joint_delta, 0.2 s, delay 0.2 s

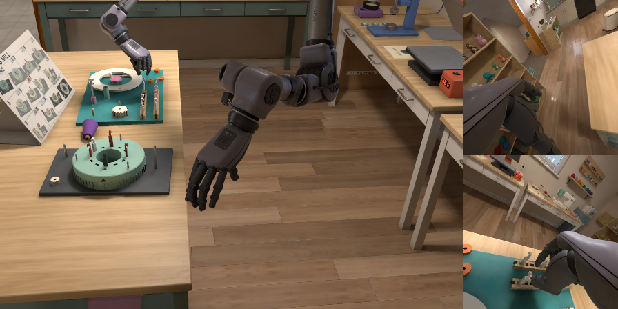R joints -35 61 87 96 -79 -134, 115 -521 122, -4 3 -100, -46 89 5, 7, tips 15 31 124, 22 62 126, 5 43 74, -11 40 66, -27 37 59. L joints 24 25 91 25 -78 0, 592 424 327, 0 0 -100, -100 0 0, 96, tips 15 12 123, 26 -105 124, 5 -106 125, -16 -106 122, -40 -102 103. Torso joints 787. Base. Camera 1149 1031 947, -59 -59 -55, -72 69 3

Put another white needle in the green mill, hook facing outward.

R504493495490496496501t501500500i500501500m500500500r500500500l500500500 B500500500
